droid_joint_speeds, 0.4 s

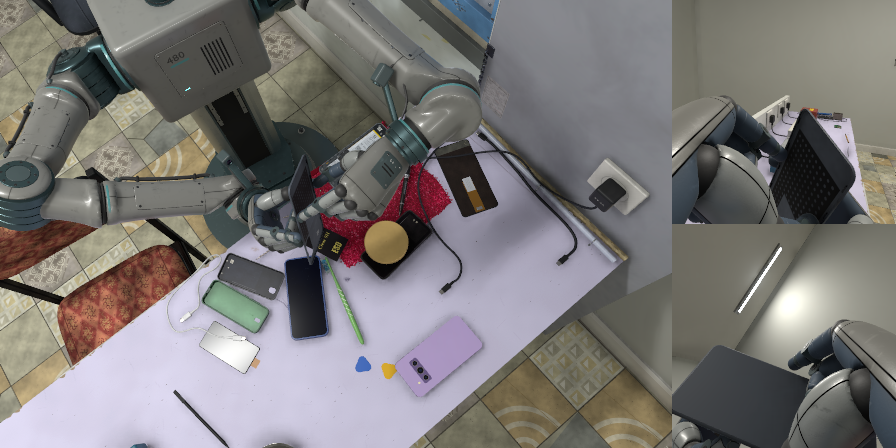R joints 116 31 53 118 -68 104 10, 554 26 276, 42 77 48, 71 -61 34, 59, tips 15 -6 122, 15 100 120, 6 37 87, -8 31 79, -18 32 70. L joints 148 -11 -21 76 -127 119 80, 557 44 307, -36 -71 -61, -66 65 -37, 28, tips 16 -14 122, 15 -81 123, 7 -32 70, -8 -29 64, -18 -31 57. Torso joints 596. Camera 850 3 971, -34 7 -94, 48 87 -11

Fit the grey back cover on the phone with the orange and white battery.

[0.00, 0.00, 0.00, 0.00, 0.00, 0.00, 0.00, 0.47, 0.000, 0.018, 0.000, 0.000, -0.010, 0.003, 0.000, 0.000, 0.000, 0.000, 0.000, 0.000, 0.000, 0.000, 0.000, 0.00, 0.00, 0.00, 0.00, 0.00, 0.00, 0.00, 0.86, 0.000, 0.000, 0.000, 0.000, 0.000, 0.000, 0.000, 0.000, 0.000, 0.000, 0.000, 0.000, 0.000, 0.000, 0.000, 0.000]
